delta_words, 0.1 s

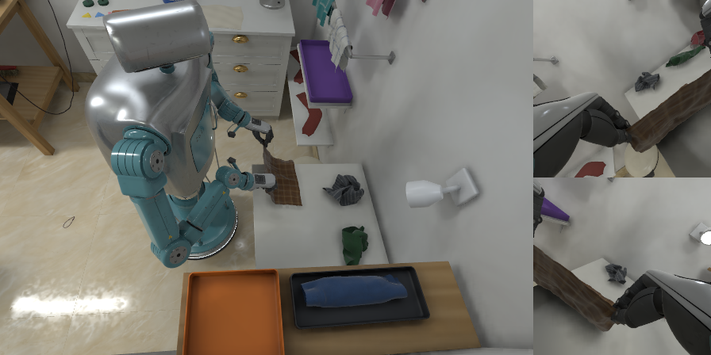R 81 949 516, 24 96 16, 96 -26 6, 0, tips 15 39 125, 21 48 125, 5 46 125. L 67 949 731, 27 96 -12, -96 26 -6, 0, tips 13 -42 125, 23 -48 125, 5 -50 125. Base. Camera 1079, 7 86 51, 100 -8 0

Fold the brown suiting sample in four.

R left 7 down 17 tipleft 4t502520493i498488495m500494497 L left 7 down 18 tipleft 4t504481493i496512495m500506497 B500500500
